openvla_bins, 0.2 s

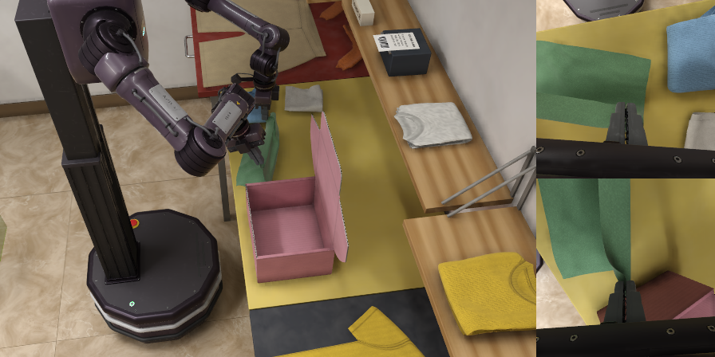R -27 -55 1751, 42 64 65, 90 -20 -38, 2. L -10 -203 1882, 1 66 75, 11 -74 66, 2. Base. Camera 1397, -1 -66 -75

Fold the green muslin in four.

139 126 123 128 128 130 11 139 125 123 128 128 128 0 128 128 128
